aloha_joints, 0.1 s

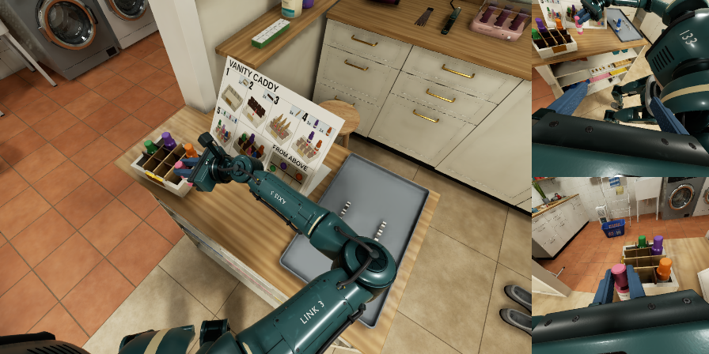R joints 61 65 -71 104 -52 30 -58, 520 -164 1005, 43 82 -38, 89 -46 1, 23. L joints -1 69 45 128 -37 97 -25, 241 258 1183, 0 -81 -59, -99 -9 13, 110. Torso joints 406. Base. Camera 118 -336 1542, 53 -7 -84, -15 -99 -1
[-0.009, 1.205, 0.783, 2.242, -0.647, 1.693, -0.442, 1.00, 1.063, 1.131, -1.246, 1.814, -0.907, 0.518, -1.014, 0.21, 0.406, 0.000, 0.000, 0.000]

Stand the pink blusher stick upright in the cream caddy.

[-0.009, 1.205, 0.783, 2.242, -0.647, 1.693, -0.442, 1.00, 0.985, 1.062, -1.202, 1.817, -0.876, 0.349, -1.055, 0.00, 0.406, 0.000, 0.000, 0.000]
